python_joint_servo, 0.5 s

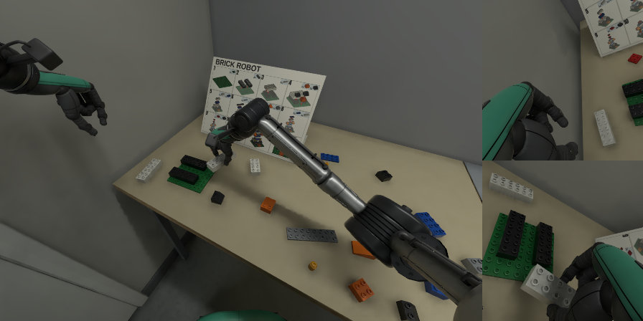R joints 52 13 -46 91 39 -77 7, 540 41 77, 0 0 -100, 73 68 0, 15, tips 16 26 124, 15 66 125, 6 45 62, -10 42 56, -22 42 51. L joints 79 79 -57 116 77 -73 31, 492 313 242, 1 -2 -100, -99 10 -1, 12, tips 15 -28 125, 15 -65 126, 6 -44 74, -9 -40 66, -21 -39 60. Torso joints 276. Base. Head -2 40. Camera 125 -3 483, 71 -3 -71, -4 -100 0
right.servo_j([0.906, 0.227, -0.808, 1.580, 0.685, -1.340, 0.118])
right.gripper.move(0.015)
right.move_thumb(0.016, 0.026, 0.124)
right.move_index(0.015, 0.066, 0.125)
right.move_middle(0.006, 0.045, 0.062)
right.move_ring(-0.010, 0.042, 0.056)
right.move_little(-0.022, 0.042, 0.051)
left.servo_j([1.377, 1.384, -0.993, 2.017, 1.340, -1.279, 0.535])
left.gripper.move(0.012)
left.move_thumb(0.015, -0.028, 0.125)
left.move_index(0.015, -0.065, 0.126)
left.move_middle(0.006, -0.044, 0.074)
left.move_ring(-0.009, -0.040, 0.066)
left.move_little(-0.021, -0.039, 0.060)
torso.move(0.276)
base.move(0.000, 0.000, 0.000)
head.move(-0.037, 0.694)

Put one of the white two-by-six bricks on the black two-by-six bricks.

right.servo_j([1.134, -0.058, -0.952, 1.090, 0.889, -1.163, -0.163])
right.gripper.move(0.000)
right.move_thumb(0.017, 0.050, 0.117)
right.move_index(0.019, 0.043, 0.118)
right.move_ring(-0.011, 0.043, 0.056)
left.servo_j([1.377, 1.385, -0.993, 2.017, 1.340, -1.278, 0.536])
left.move_thumb(0.015, -0.027, 0.125)
left.move_index(0.015, -0.064, 0.126)
left.move_little(-0.021, -0.039, 0.059)
